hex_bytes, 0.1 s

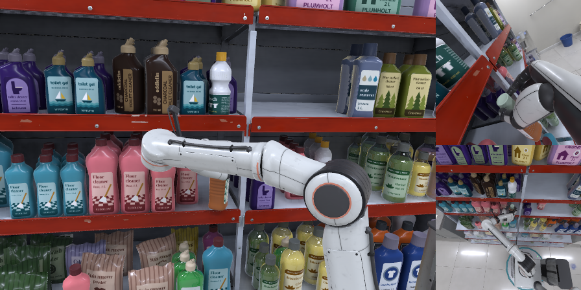R 17 301 997, 5 37 93, 100 1 -6, 16, tips 21 43 176, 21 98 178, 9 64 89, -14 61 79, -31 60 73. Camera 1553, 1 26 97, 100 -4 0

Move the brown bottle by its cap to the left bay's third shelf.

8267D88B2800800800FD7800800800800800800800800800800800800800800800
